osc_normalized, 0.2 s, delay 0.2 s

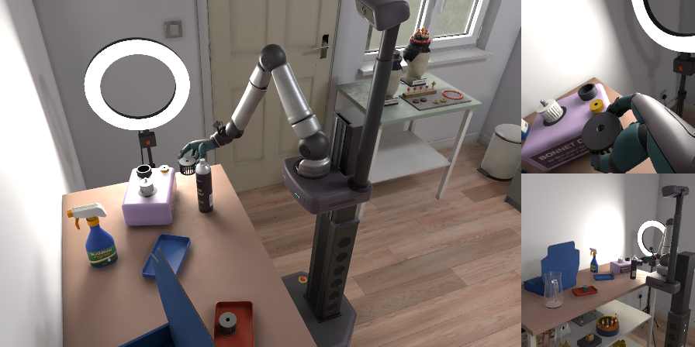R 486 -253 1136, 63 52 -58, 64 -77 0, 61, tips 15 8 124, 24 84 126, 6 85 125, -10 43 56, -22 42 51. Base. Camera 736 1144 2120, -30 -75 -59, -93 36 2

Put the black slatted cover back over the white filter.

[0.217, 0.106, 0.146, 0.007, -0.009, 0.054, 0.03, 0.000, 0.000, 0.000, 0.000, 0.000, 0.000, 0.000, 0.000, 0.000, 0.000, 0.000, 0.000, 0.000, 0.000, 0.000, 0.000, 0.000, 0.000]
